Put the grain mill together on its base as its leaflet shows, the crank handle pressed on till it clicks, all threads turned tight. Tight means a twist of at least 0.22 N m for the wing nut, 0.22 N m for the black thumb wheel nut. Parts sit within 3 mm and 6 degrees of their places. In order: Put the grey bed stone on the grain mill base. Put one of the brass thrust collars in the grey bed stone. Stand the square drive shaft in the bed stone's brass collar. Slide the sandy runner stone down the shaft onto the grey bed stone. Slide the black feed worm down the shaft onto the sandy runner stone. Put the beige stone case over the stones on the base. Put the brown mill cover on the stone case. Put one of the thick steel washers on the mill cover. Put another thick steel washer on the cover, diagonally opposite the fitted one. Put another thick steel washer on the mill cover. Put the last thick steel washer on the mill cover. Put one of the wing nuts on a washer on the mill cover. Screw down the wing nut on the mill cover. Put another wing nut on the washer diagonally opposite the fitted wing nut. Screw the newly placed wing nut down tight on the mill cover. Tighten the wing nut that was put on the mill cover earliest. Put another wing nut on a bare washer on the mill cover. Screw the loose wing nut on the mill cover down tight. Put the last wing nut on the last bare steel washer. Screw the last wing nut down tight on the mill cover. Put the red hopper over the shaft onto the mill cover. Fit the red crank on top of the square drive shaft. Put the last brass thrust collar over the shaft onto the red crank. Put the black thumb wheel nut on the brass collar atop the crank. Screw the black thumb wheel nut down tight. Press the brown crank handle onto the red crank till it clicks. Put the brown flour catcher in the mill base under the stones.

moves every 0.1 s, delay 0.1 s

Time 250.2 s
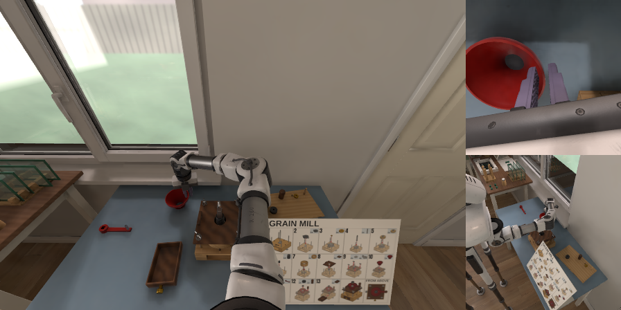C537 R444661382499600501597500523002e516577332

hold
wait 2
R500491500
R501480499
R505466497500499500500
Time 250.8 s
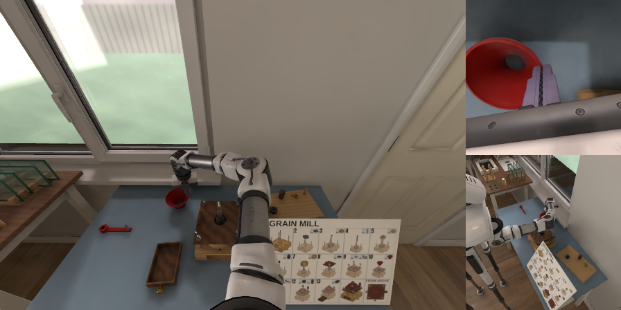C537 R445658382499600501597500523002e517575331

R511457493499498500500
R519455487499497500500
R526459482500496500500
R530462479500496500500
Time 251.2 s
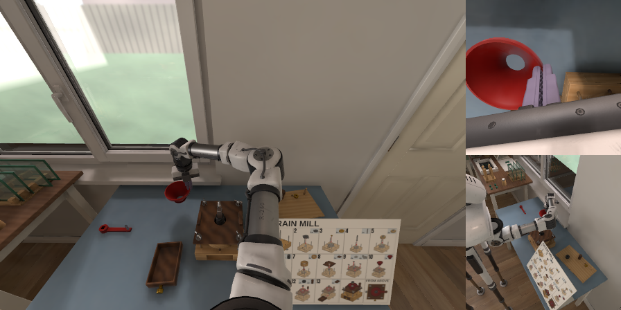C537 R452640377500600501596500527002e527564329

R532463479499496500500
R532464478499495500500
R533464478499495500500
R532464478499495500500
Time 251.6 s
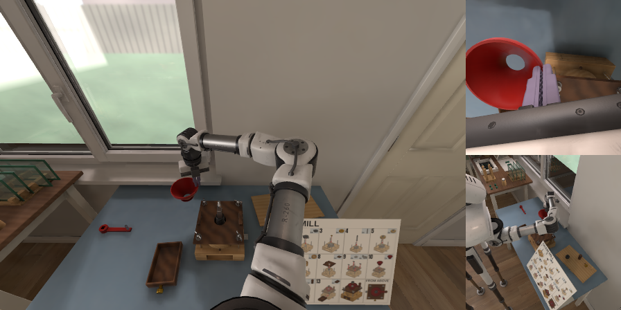C537 R465625367500600501594500533002e542554321

R532464478499495500500
R532464478500495500500e532484474
R532464478500496500500e533497476
R532463479499496500500e531500476
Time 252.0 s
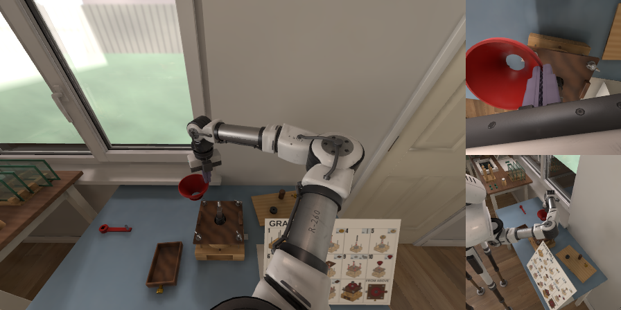C537 R479610358500600501592499540002e556548310

R533464479499495500500
R533464479499495500500
R532465478499495500500
R531475478499496501500
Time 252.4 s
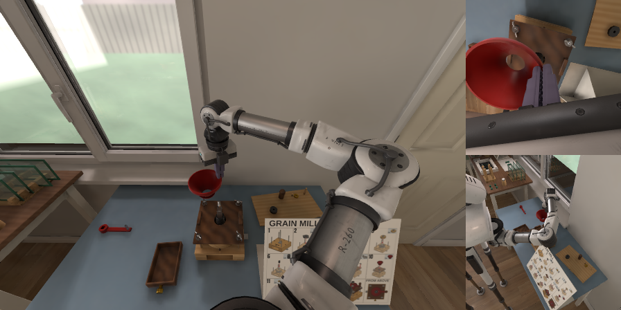C537 R492595349500600500589500546002e567544299

R529488481500496501500
R519503488500497500500
R507512495
R501511499
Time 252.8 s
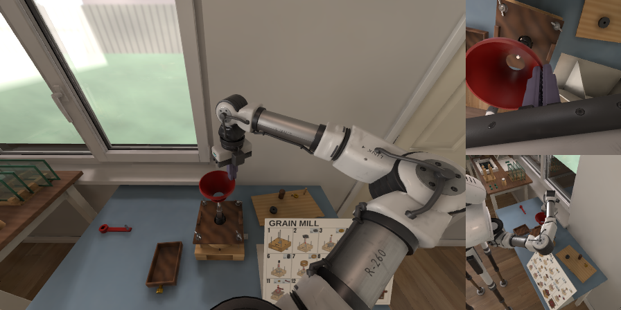C537 R500595344500600500587500550002e574545291

hold
R500500500
hold
R499501500
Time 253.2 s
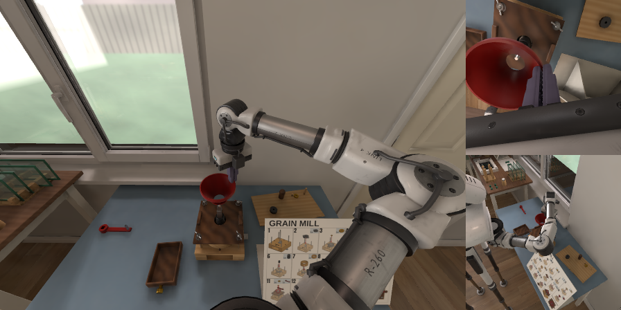C537 R500596344500600500587500550002e574546291

R499508500499500501500
R499518500499500502500
R499527500
R500532500
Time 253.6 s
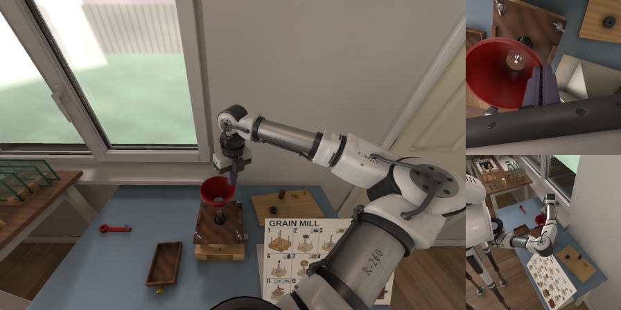C537 R500603344498600499587502550002e575549292

R500533499
R500534499
R500534500
R500533500
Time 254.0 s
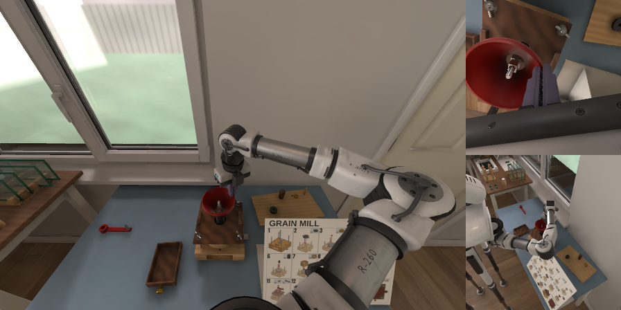C537 R500617344498600499587502550002e576555293

R500528500
R500521500
R500510500
hold
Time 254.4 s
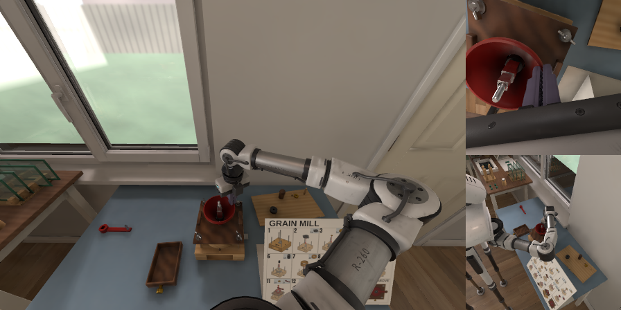C537 R500627343498600499587502550002e576559294

hold
R500500500
hold
R500501500
R500503500
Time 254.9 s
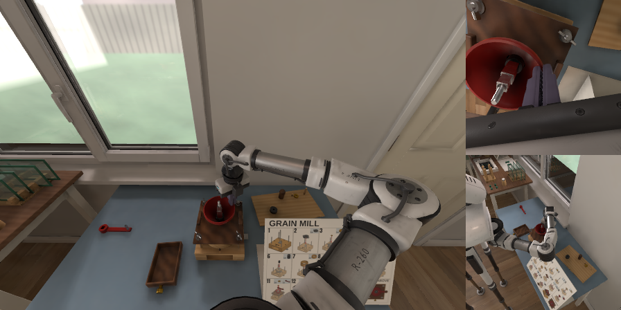C537 R500627343498600499587502550002e576560294

R500505500
R500506500
R500505499
R500505499
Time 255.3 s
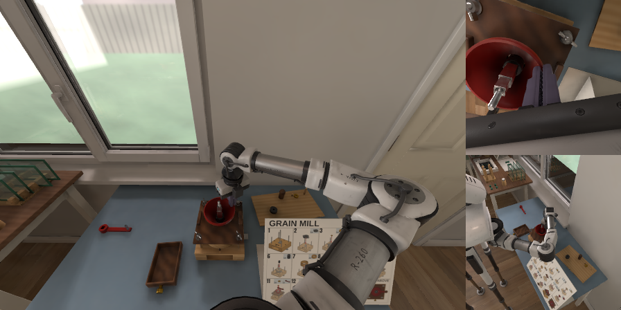C537 R500629343498600499587502550002e576561294

hold
R500501500
hold
hold
R499501500500500500512
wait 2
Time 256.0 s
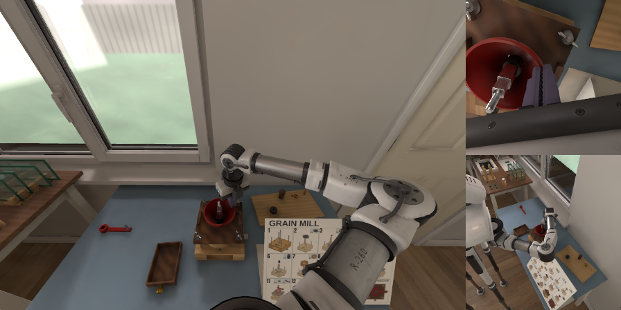C537 R500630343498600499587502550002e576561295

R500501500
hold
hold
hold
R500490500
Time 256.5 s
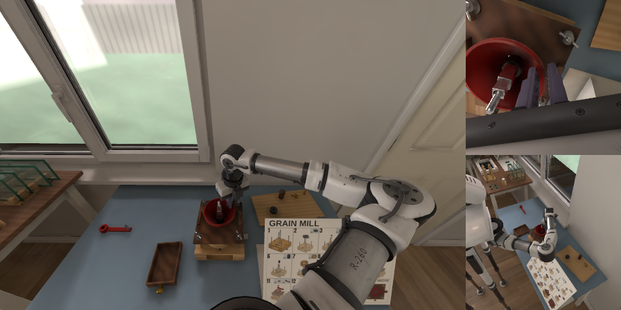C537 R500630343498600499587502550014e577561294

R500478500
R498463500
R494454500500499500520
R484454500500497500500e488482508
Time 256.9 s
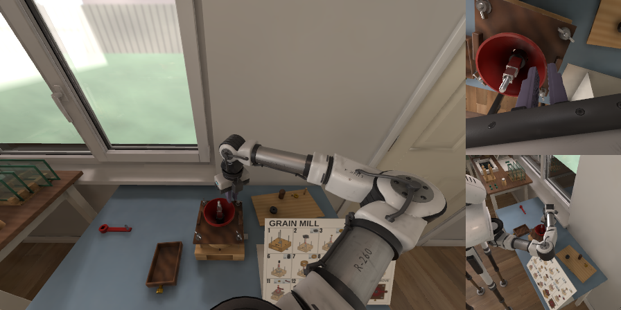C537 R499616343498600500587502550014e575554293

R471462500500494500500
R458481501500491500500
R450500501500489500500
R448515500500488500500
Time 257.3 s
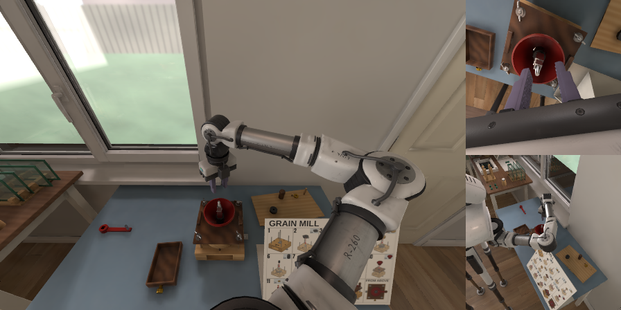C537 R483607344498600500580502560034e565550304

R450522500500489500500
R451524500500489500500
R451524500500489500500
R450525500500489500500
